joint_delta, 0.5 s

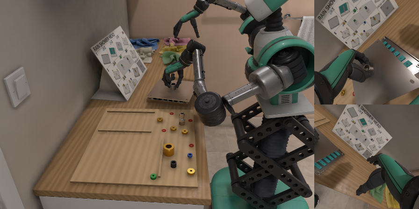R joints 75 99 -35 131 -88 80 -143, 400 -328 238, 0 0 -100, 100 0 0, 96, tips 15 -12 123, 21 106 124, 4 106 125, -13 107 122, -28 104 102. L joints 71 20 -65 117 36 -97 61, 455 -50 79, 0 -1 -100, -96 28 0, 19, tips 15 -31 124, 24 -65 125, 5 -66 125, -10 -42 56, -22 -41 51. Torso joints 212. Base. Camera 398 1110 625, 10 -87 -49, -99 -10 -3

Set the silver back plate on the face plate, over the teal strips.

R500502499502500499501500 L523431469419465506517485t505468486i497518493m500516493r500500500l500500500 B500500500
